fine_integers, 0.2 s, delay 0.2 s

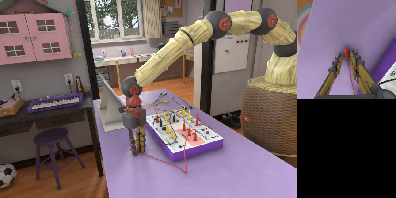R 806 165 20, 1 0 -100, -74 -67 0, 26. Base. Camera 799 846 490, -8 -94 -34, -99 10 -6
80583,16530,2047,28738,-12669,109,2571,0,0,0

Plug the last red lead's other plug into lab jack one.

80547,16576,1761,28802,-12697,126,1047,1,-3,-1
